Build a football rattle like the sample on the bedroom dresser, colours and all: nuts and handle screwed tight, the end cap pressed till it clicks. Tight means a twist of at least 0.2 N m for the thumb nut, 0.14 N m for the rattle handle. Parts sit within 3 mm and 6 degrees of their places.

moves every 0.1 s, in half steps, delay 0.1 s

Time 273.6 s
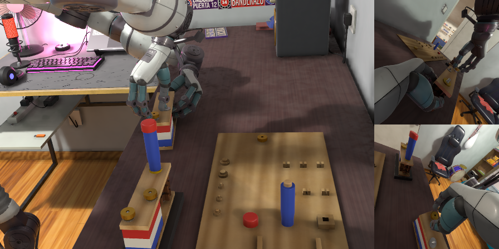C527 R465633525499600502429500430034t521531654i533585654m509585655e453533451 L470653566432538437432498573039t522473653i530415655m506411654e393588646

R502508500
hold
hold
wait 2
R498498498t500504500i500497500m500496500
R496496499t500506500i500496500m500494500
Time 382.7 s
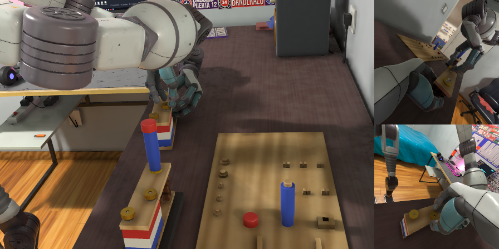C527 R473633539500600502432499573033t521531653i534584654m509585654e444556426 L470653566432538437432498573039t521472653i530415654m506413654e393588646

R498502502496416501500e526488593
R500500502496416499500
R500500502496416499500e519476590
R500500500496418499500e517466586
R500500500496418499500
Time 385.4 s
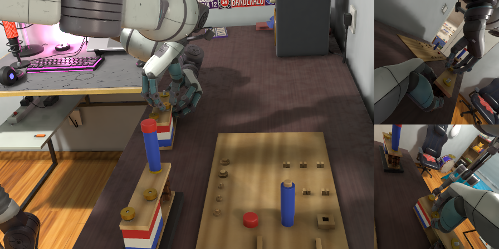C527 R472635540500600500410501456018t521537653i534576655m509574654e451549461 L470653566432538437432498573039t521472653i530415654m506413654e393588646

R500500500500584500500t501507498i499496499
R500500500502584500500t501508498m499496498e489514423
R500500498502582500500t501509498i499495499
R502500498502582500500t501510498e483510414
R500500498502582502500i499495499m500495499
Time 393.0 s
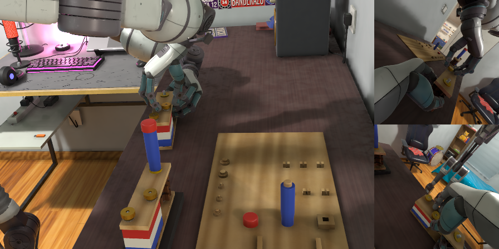C527 R472636540500600500404500471033t521531653i533585655m509585654e451547459 L470653566432538437432498573039t522473654i530415654m506413654e393588646

R498506502t500505500i500496500m500496500
R498506502t500508500i500492500m500492500
R500502500500502500500t500505500i500495500m500494500
Rt500504500i500495500m500495500
R500500500500502500500t500501500i500499500m500500499
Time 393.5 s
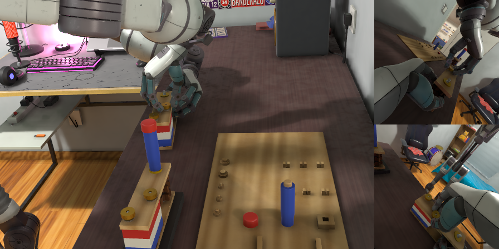C527 R472636540500600500404500472021t521537653i533578655m509578654e451548459 L470653566432538437432498573039t522473654i530415654m506413654e393588646

Rt501512497i499494498m500496498
R500500500500502500500t502520494i499491497m499492497
R500500498500510500500t502523492i499489496m499490496
R500500498500520500500t503523492i498487496m499491497
R498500498500544500500t503521493m500493497
R498500498500566500500t504523492i498486496m500492497e494510442
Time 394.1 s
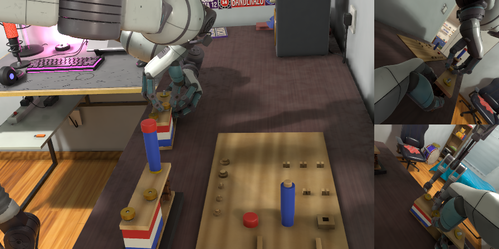C527 R472636540500600500402500478014t520541652i534577654m508573652e451549458 L470653566432538437432498573039t522473654i530415654m506413654e393588646

R500500498500580500500t505525491i498485495
R500500498500584500500t505527490i498484495m500492497e488508417
R500500498502584502500
R500500498502584500500t506524492i497486496m500493498e482506406 Lt500489498
R498500498502584500500t506522493i497488496m500495498
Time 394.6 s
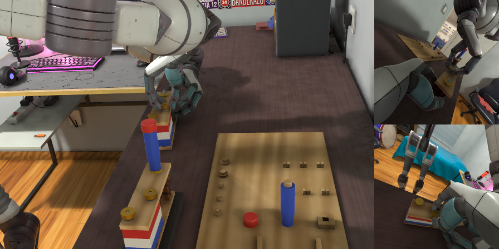C527 R473636540500600498409501541012t519541652i535576654m508571652e449551441 L470653566432538437432498573039t522473654i530415654m506413654e393588646

R498500498502584500500t506520494m500496499e479492410
R498502500504584499500t506517495i497490497m500497499
R498502500504584499500t506515495i497491497m500499499e479474424
R496500501504580499500t506514496i497492497
R496500501502574500500t506513497i498493498m501500500
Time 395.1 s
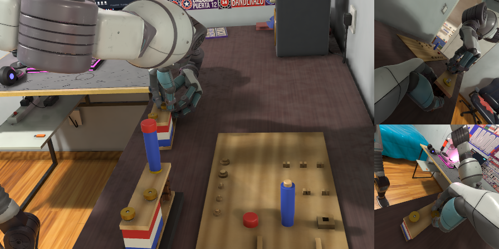C527 R473636539499600499459501591013t519540653i534575654m508571653e444549421 L470653566432538437432498573039t522473654i530415654m506413654e393588646

R496500503502566500500t506514497i498492498m500499500e502434473
R498500502502558498500t507517495i498491497m500498499
R496502503502552498500t507518495e505448493
R496502503502548500500t507516495i498492497m500499499e493496485
R496500503500550500500t507515496m500499500
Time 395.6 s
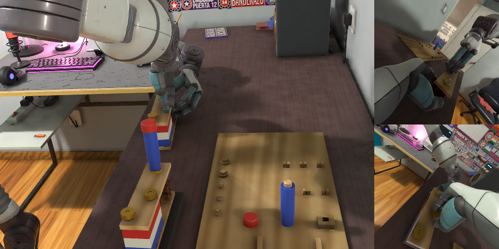C527 R473636539500600499508501600014t519539653i534576654m508572652e444534415 L470653566432538437432498573039t522473654i530415654m506413654e393588646

R498500502500552500500
R499500504500552498500t508517495i498491497m500498499
R499500504502550498500
R499500504502548498500
R501500504502548498500t509517495
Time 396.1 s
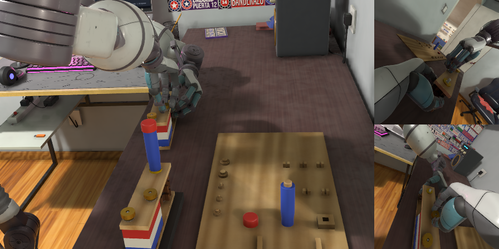C527 R472636539499600500552501585014t519540653i534576654m508572652e441544410 L470653566432538437432498573039t522473654i529416654m506413654e393588646

R501500506500546498500t509518495i498490497
R501500506500546498500
R501500506500546498500e499538520
R499500504500548498500
R499500504500548498500
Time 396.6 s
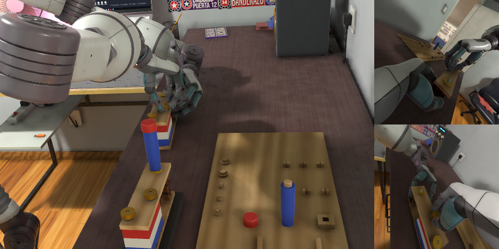C527 R472636539499600500581501559014t519539653i534575654m508572652e438556411 L470653566432538437432498573039t521473653i529416654m506413654e393588646

R501500504498546498500e504532534
R501500506498546498500t511517495m500497499
R501500504498546498500
R501500504500548498500e507528543
R501500504500548498500
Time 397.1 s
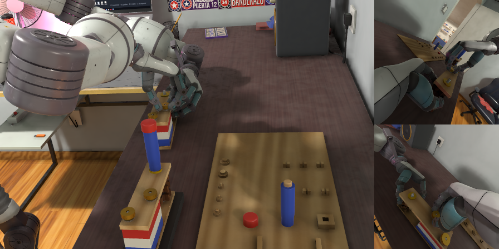C527 R472636539499600501597501523014t518540653i534575654m508573653e438564418 L470653566432538437432498573039t521473653i529416654m506413654e393588646

R503500504498546500500t506518495m500494498
R502500502498546500500t505519494e504526548
R502500502498546500500m500493497
R502500502498548498500
R500502502498544498500e502526548
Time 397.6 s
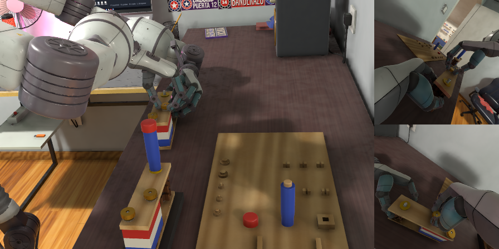C527 R472636540499600501599501484014t523540653i533574654m509575653e439570428 L470653566432538437432498573039t521473653i529416654m506413654e393588646

R500500502498530498500
hold
Rt507519494m500490496
hold
hold
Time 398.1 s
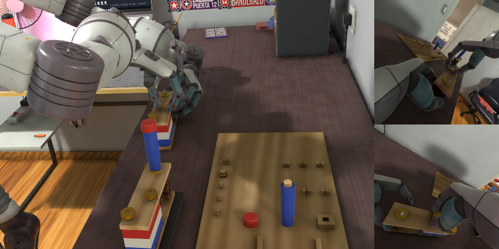C527 R472637540500600500594500465014t521540653i533574654m509576653e439574435 L470653566432538437432498573039t521473653i529415654m506413654e393588646

R502502500500518500500
R502502500500534500500
R502502500500544500500e497526543
R500502500500546500500e506508546
R500502500498546500500e516484546
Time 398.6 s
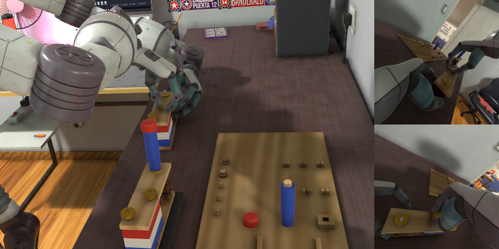C527 R472637540500600501586500449014t520540653i534574654m509576654e438577439 L470653566432538437432498573039t521473653i529415654m506413654e393588646

R500502500498544500500e522470545
R502502500498544500500e524464543
R500502500498542500500e523458541
R502502500498530500500t511519494e517468528
hold
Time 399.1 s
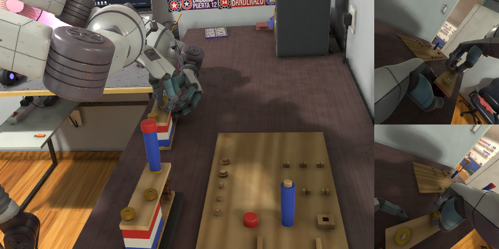C527 R472637540500600501562500422015t519540653i534573654m509577654e443570449 L470653566432538437432498573039t521473653i529415654m506413654e393588646

R500502498t512520494m499487495
hold
hold
Rt501517494m499487495
Rt500508498i499497499m499493498
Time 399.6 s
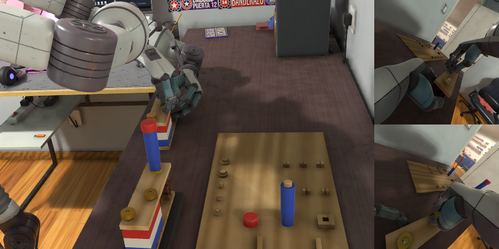C527 R472637540500600500557500418011t528543653i533571653m509577654e444568451 L470653566432538437432498573039t522473653i529415654m506413654e393588646

Rt499500500i500501500m500499500
Rt500499500m500501500
Rt500499500i500501500
Rt500499500i500501500m500501500
Rt500499500i500501500m500501500
Rt500494500i500506500m501505500
Rt496490500i500511500m501509500
Rt494488500i500513500m500507500
Rt492489501i500507501m500503501
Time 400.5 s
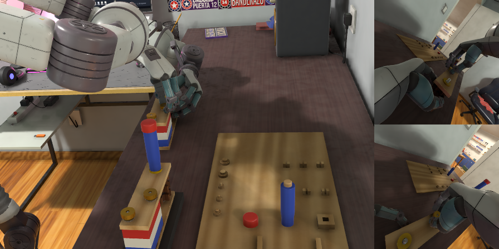C527 R472637540500600500557500418027t526535653i533581654m510585654e444569451 L470653566432538437432498573039t522473653i529415654m506413654e393588646

Rt493492500i500502501m499499500
Rm500498500
Rt499505500
Rt502514499i500498499m500496499
Rt503521497i499494499m500494498
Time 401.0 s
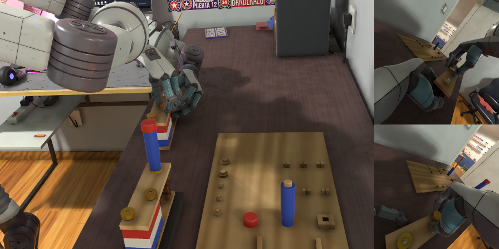C527 R472637540500600500557500418036t519528653i533585655m509585654e444569451 L470653566432538437432498573039t522472653i529415654m506413654e393588646

Rt503520495i499493498m499493497
Rt500492501i500501501m500503501
R502496498t500488502i501505501m500505502
R504470497t500482502i501509501m500510502e511468496
R505444491500494500500i501506500m500507501e522438486
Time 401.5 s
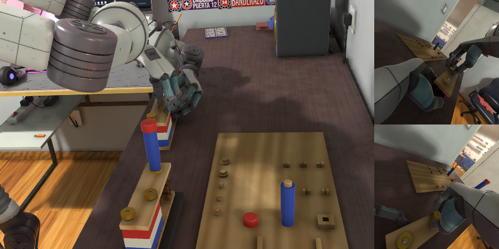C527 R472636540500600500557500418032t521532653i533584654m509584654e444569451 L470653566432538437432498573039t522473653i529415654m506413654e393588646

R524432463500474500500t500496500i500504500m500504500e523412443
R542446426500450502500t500501500e510412391 Lt502489498m499504499
R559464397500432502500e491416349
R565482383502424502500e471424330
R569492381502420500500e452432326
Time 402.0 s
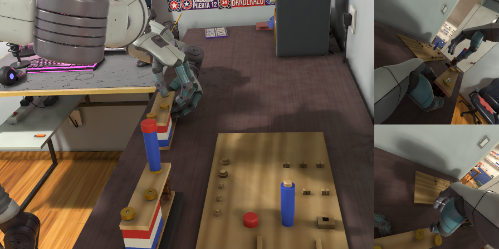C527 R481624525500600499582500443043t522526653i533589654m509589654e447550433 L470653566432538437432498573039t522472653i529415654m505412655e393588646

R569494381502420500500e436440328
R569492381502420500500e424448339
R567492381502420502500e416454354
R566492385504422501500e420458378
R563492392504428499500e429458405
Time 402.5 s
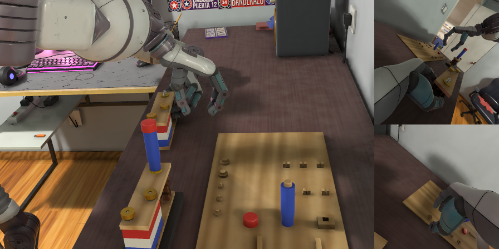C527 R498622496499600498600501509043t522526653i533589654m509589654e433535394 L470653566432538437432498573039t522472653i529415654m505413655e393588646

R555496405504438499500e448460434
R548494423504448499500e467452461
R540498434504456501500e482456477
R538496437502458500500e487464486
R536498439502460500500
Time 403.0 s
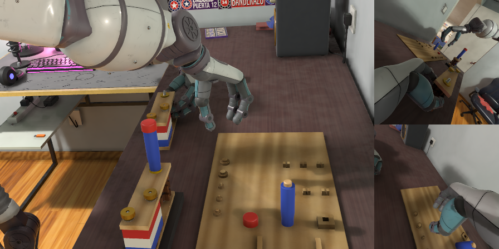C527 R510621476500600499584501554043t522526653i533589654m509589654e422524379 L470653566432538437432498573039t522472653i529415654m505413655e393588646

R537494441502462500500 Lt500489498
R535496445502464500500e488532488
R534498448500464500500e486560488
R535500443500462500500e489578494
R541496432500456500500e494584503
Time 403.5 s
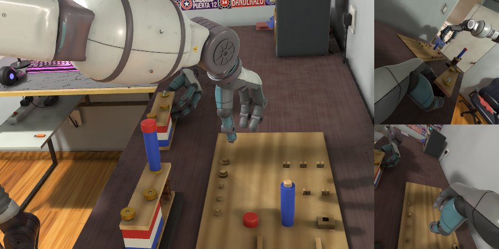C527 R519620462500600499562500579043t522526653i533589654m509589654e419527376 L470653566432538437432498573039t522472653i529415654m505412655e393588646

R544498426500450500500e505584517
R547498421500446500500e521578537
R551498416500442500500e540556558
R552498414498440500500
R546510425498446500500
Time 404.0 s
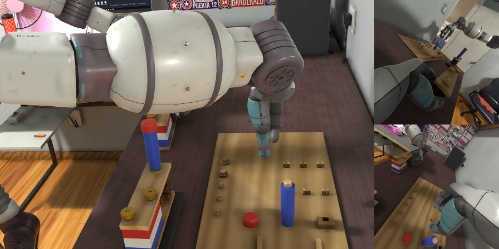C527 R530619442501600501521499598043t522526653i533589654m509589654e422546382 L470653566432538437432498573039t522472653i529415654m505412655e393588646

R540522438496456501500
R532536450496464503500
R521544470496478501500
R508548488494490501500
R502536498
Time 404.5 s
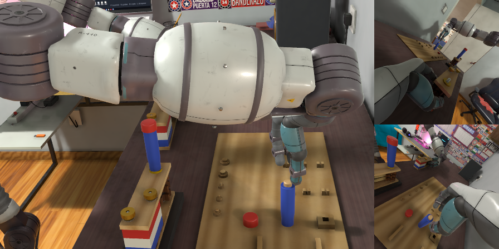C527 R538626430500600502490498600043t522526653i533589654m509589654e436551405 L470653566432538437432498573039t522472653i529415654m505412655e393588646

Lt499489498i501506499
hold
R500500500
hold
hold
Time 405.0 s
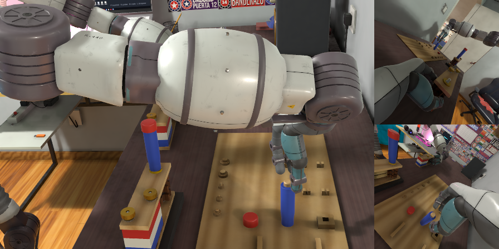C527 R538629430500600500490500599043t522526653i533589654m509589654e438552408 L470653566432538437432498573039t521472653i530415654m505412655e393588646

hold
R496514503
R493526505502502500500
R492538503
R498536500
R500528500
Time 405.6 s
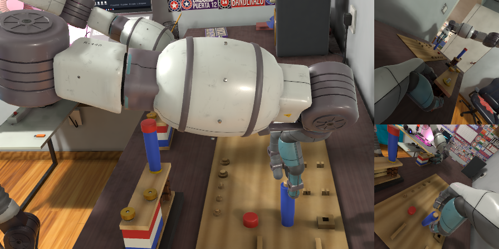C527 R537634430500600500491500600043t522526653i533589654m509589654e437555408 L470653566432538437432498573039t521472653i530415655m505412655e393588646

R500522502
hold
R500504500
hold
hold
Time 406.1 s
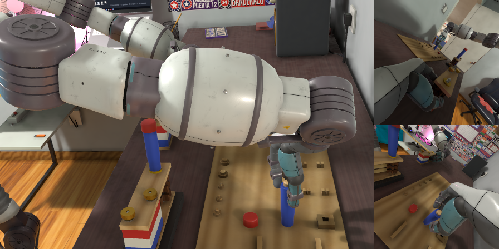C527 R537638430500600500491500600043t522526653i533589654m509589654e438557411 L470653566432538437432498573039t521472653i530415655m505412655e393588646

hold
Rt500504500i500497500m500497500 Lt501485497i499509498m501507497
Rt500506500i500496500m500495500 Lt501484496
Ri500496500 Li499510497
Rt500505500i500496500m500495500
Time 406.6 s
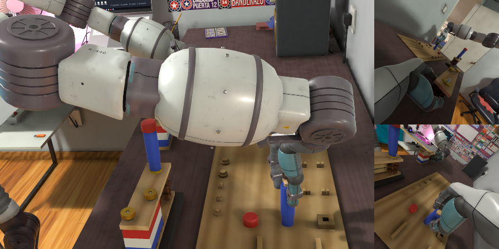C527 R537638430500600500491500600035t522530653i533586654m509586654e437557411 L470653566432538437432498573038t521472653i530415654m506413654e393588646

Rt500504500i500496500m500495500
Rt499504500i500496500m500495500
Rt499504500i500496500m500495500
Rt500504500i500496500m500495500
Rt500505500i500496500m500495500
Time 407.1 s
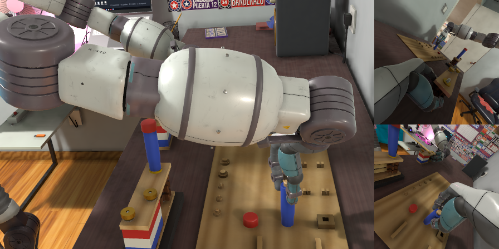C527 R537638430500600500491500600023t521536653i533580654m509579655e437557411 L470653566432538437432498573038t521472653i529415654m506413654e393588646

Rt500501500i501500500m500499500
R500500500t501507498i500498499m500498499
R500498500t501514496i499495498m500495497
R500484500t502518494i498492497m500492496e497486484
R498468502500498500500e496478474
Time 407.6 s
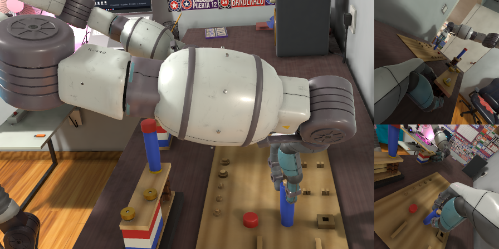C527 R537638430500600500491500600019t522539653i534579654m509577654e437557411 L470653566432538437432498573038t521472653i529415654m506413654e393588646

R491444516500490500500i499491498m499492497e492470467
R480434540500480500500e491470471
R466440573500462500500e497474484
R450464602500446500500e507486507
R443480619500436502500e514494522
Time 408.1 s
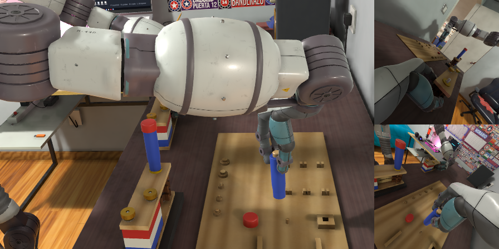C527 R532625440501600500472501596018t522539653i534579655m508577654e436550404 L470653566432538437432498573038t521472653i529415654m506413654e393588646

R444480621500434502500e518492533
R442480622500434502500e523494541
R442478624500434502500e525492549
R442478622500436502500e527492554
R442480622500436502500e529492562
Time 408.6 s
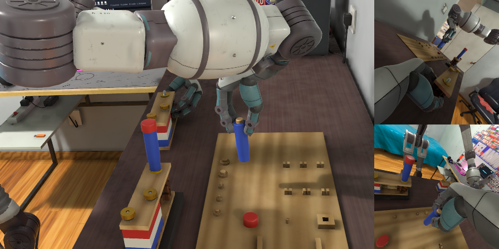C527 R517620470502600500425502567018t522540653i534579655m508577654e440548410 L470653566432538437432498573038t521472653i529415654m506413654e393588646

R442480622500436502500e528492568
R442480622500434502500e529490574
R442480624500434502500e530490580
R442480622500436502500e529490584
R442480622500436500500e528478591
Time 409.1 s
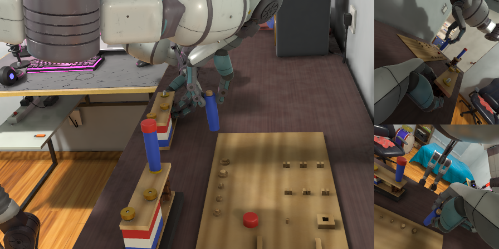C527 R504615496502600501403502522018t522540653i534579655m508577654e446546426 L470653566432538437432498573038t521472653i529415654m506413654e393588646

R442478622500436500500e527454597
R442478622500436500500t500515496i498490497e526434605
R441482620498436500500e520446608
R443480617500436500500e515466609 Lt502484497i501509498
R441480620500436502500e506480608
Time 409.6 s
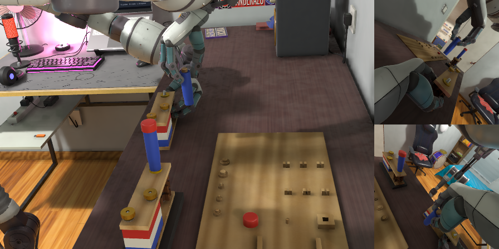C527 R487610529502600501408502462018t521539653i534579654m508576654e452535450 L470653566432538437432498573038t521472653i529415654m506413654e393588645

R443478617500436500500e501466613
R441482618500436500500e495482612
R446490613500440498500e488506606
R450508602500446500500e486520596
R469530566500464500500e487520567
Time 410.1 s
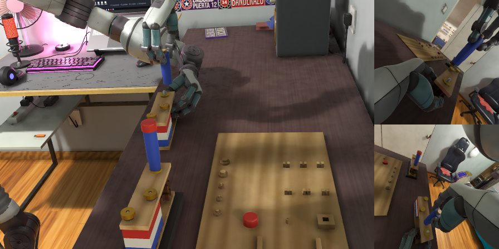C527 R473607558500600502441502419018t521539653i534578654m508576654e452531478 L470653566432538437432498573038t522472653i530415654m506413654e393588646

R485542531e492520534
R497534507502498500500
R500516498
hold
hold
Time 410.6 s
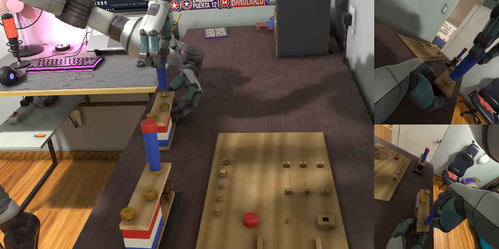C527 R470613564500600502450502413018t521539653i534578654m508577654e450535487 L470653566432538437432498573038t522472653i530415654m506413654e393588646

R500500502
hold
hold
hold
R500506500495498497500t502516495
R498512502489498496500e494518521
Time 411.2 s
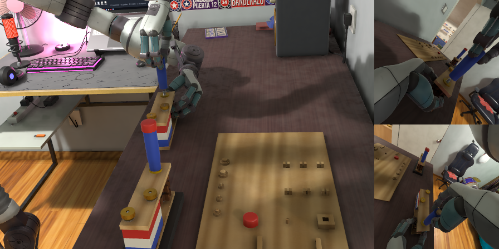C527 R470613565500600502450502413018t521539653i534578654m508577654e450535487 L470653566432538437432498573038t522472653i530415654m506413654e393588646

R499514504491500495500e491528520
R499514504e493528507
R500512500
R500516498
hold
